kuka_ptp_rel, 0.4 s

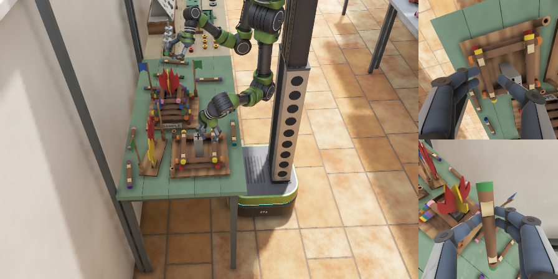R joints -9 3 132 38 -111 54, 523 -74 1154, 72 22 -66, 60 -68 43, 18, tips 0 -18 144, 12 17 146, -12 17 146. L joints 51 -8 125 38 -100 122, 343 433 1014, 0 0 -100, 94 -35 0, 30, tips 0 25 145, 12 -23 146, -12 -23 147. Torso joints 748. Base. Camera 325 1640 2203, 1 -71 -71, -100 3 -4

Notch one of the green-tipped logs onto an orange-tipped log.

R: PTP_REL {A1 -9.13, A2 12.71, A3 -10.06, A4 7.53, A5 0.15, A6 30.95}
R: GRIP(3.1)
L: PTP_REL {A1 0.10, A2 -0.04, A3 0.06, A4 0.06, A5 -0.05, A6 -0.06}
L: GRIP(30.3)
